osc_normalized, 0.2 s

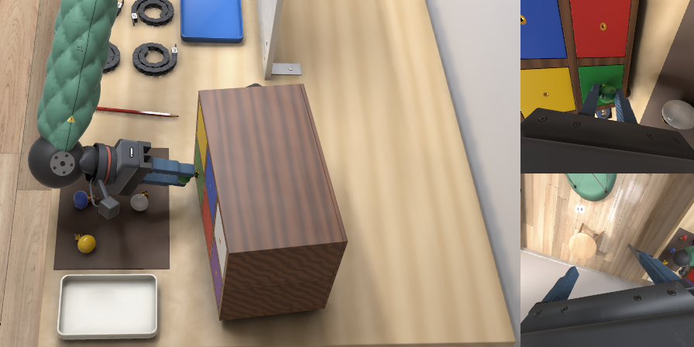R 541 47 399, 0 0 -100, 0 100 0, 110. L 818 557 71, 44 84 -31, -32 -18 -93, 28. Camera 1497 42 1222, -42 43 -80, 61 79 10

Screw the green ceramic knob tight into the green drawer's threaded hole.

[0.000, 0.001, 0.000, 0.000, 0.000, 0.000, -1.00, 0.003, 0.003, 0.005, 0.167, 0.313, -0.105, 0.54]
